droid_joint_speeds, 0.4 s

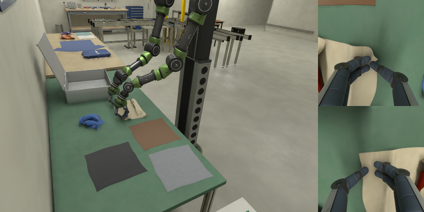R joints -16 11 59 -16 -36 -154, 540 -109 18, -6 0 -100, -100 1 6, 12, tips 0 -14 145, 12 15 147, -12 15 147. L joints -18 15 53 -19 -34 -151, 554 89 15, -6 0 -100, 100 -1 -6, 0, tips 0 6 142, 12 -9 145, -12 -9 145. Torso joints 816. Base. Camera 907 1238 817, -42 -75 -51, -88 47 4

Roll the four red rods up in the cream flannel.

[0.00, -0.01, 0.03, 0.01, -0.01, 0.00, 0.85, 0.000, -0.004, 0.002, 0.000, 0.000, 0.000, 0.000, 0.000, 0.000, 0.00, -0.01, 0.02, 0.01, -0.02, -0.01, 0.92, 0.000, 0.024, 0.007, 0.000, -0.014, 0.003, 0.000, -0.015, 0.003, 0.000, 0.000, 0.000, 0.000]
